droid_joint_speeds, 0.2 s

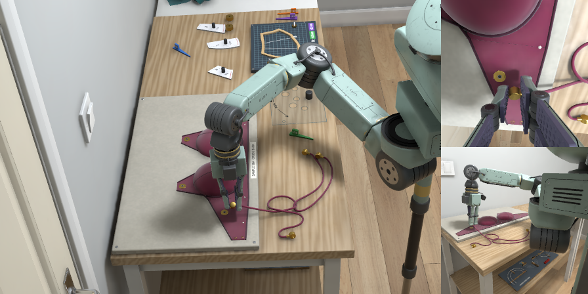R joints 68 107 -75 111 -65 93 142, 655 -43 65, 0 10 -100, -100 8 0, 15. Torso joints 576. Base. Camera 797 1261 1366, -7 -76 -65, -98 16 -8

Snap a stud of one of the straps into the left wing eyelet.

[0.03, -0.29, 0.09, -0.31, 0.04, 0.00, -0.42, 0.90, -0.006, 0.000, 0.000, 0.00]
